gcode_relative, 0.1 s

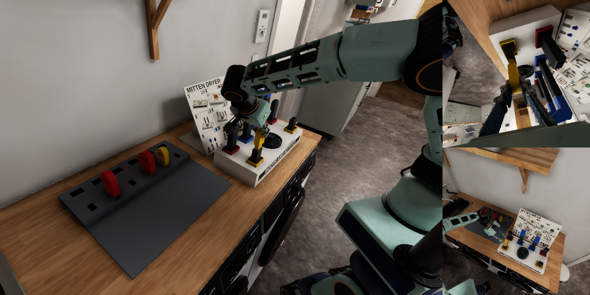R 407 277 215, 38 -56 -74, 82 57 -1, 21. Base. Camera -175 634 604, 76 -29 -58, -29 -95 9

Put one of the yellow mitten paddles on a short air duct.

G91 G1 X0.1 Y0.1 Z-4.9 A0.0 B0.0 C0.0 S0.2
